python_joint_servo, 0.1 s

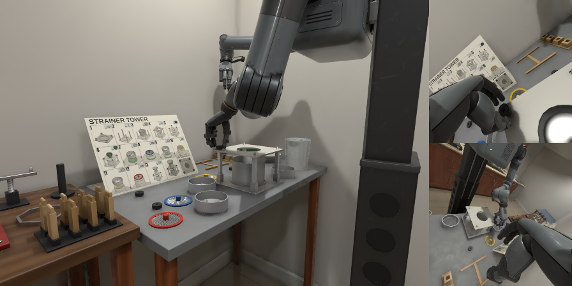R joints 67 58 -53 62 118 -102 -97, 600 -302 404, 0 0 -100, -47 88 0, 63, tips 17 7 124, 27 86 125, 6 86 125, -13 40 67. L joints 6 20 -59 107 -17 -76 64, 433 7 162, -1 1 -100, -100 2 1, 35, tips 17 -21 124, 26 -73 125, 6 -73 125, -13 -40 66. Torso joints 854. Base. Camera -131 775 312, 60 -79 -15, -80 -60 0
right.servo_j([1.172, 1.006, -0.927, 1.082, 2.063, -1.780, -1.685])
right.gripper.move(0.063)
right.move_thumb(0.017, 0.007, 0.124)
right.move_index(0.027, 0.086, 0.125)
right.move_middle(0.006, 0.086, 0.125)
right.move_ring(-0.013, 0.040, 0.067)
left.servo_j([0.108, 0.347, -1.025, 1.860, -0.301, -1.325, 1.124])
left.gripper.move(0.035)
left.move_thumb(0.017, -0.021, 0.124)
left.move_index(0.026, -0.073, 0.125)
left.move_middle(0.006, -0.073, 0.125)
left.move_ring(-0.013, -0.040, 0.066)
torso.move(0.854)
base.move(0.000, 0.000, 0.000)

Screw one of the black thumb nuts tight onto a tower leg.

right.servo_j([1.171, 1.006, -0.926, 1.080, 2.063, -1.780, -1.687])
right.move_index(0.027, 0.087, 0.125)
right.move_middle(0.006, 0.087, 0.125)
right.move_ring(-0.013, 0.040, 0.066)
left.servo_j([0.111, 0.342, -1.031, 1.853, -0.306, -1.325, 1.124])
left.gripper.move(0.029)
left.move_thumb(0.017, -0.026, 0.124)
left.move_index(0.025, -0.069, 0.125)
left.move_middle(0.006, -0.068, 0.125)
left.move_ring(-0.013, -0.041, 0.066)
